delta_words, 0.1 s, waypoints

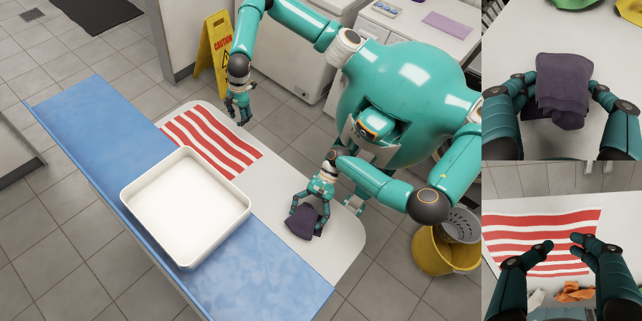R 7 836 737, 0 100 0, 71 0 -70, 24, tips 0 -21 145, 12 20 147, -12 20 147. L 245 963 404, -38 70 -60, -85 0 53, 76, tips 0 49 146, 12 -45 147, -12 -43 147. Base. Camera 1809, 2 83 55, 100 -2 0

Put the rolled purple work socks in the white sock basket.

R right 0 tipaway 0 open 1t500500500i500501500m500500500 L close 13t500494500i500508500m500508500 B500500500
